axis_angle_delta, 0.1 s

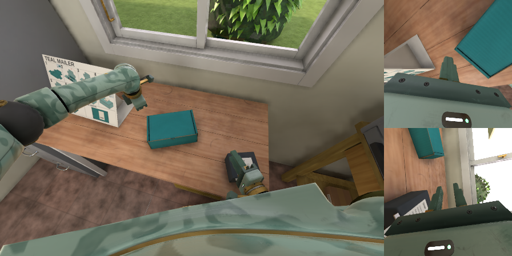R 290 -202 163, 97 13 -21, 21 2 98, 26. L 604 144 162, 27 7 -96, -88 -39 -28, 0. Base. Head -10 56. Camera 109 -13 671, 55 -10 -83, -17 -98 0

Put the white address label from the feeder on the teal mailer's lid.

right position: -0.1 0.1 0.0; rotation: -0.51 -0.85 -0.15 0.1
left position: -0.1 0.1 0.0; rotation: -0.08 -0.96 0.26 0.1
base: -2.3 0.1 -6.1
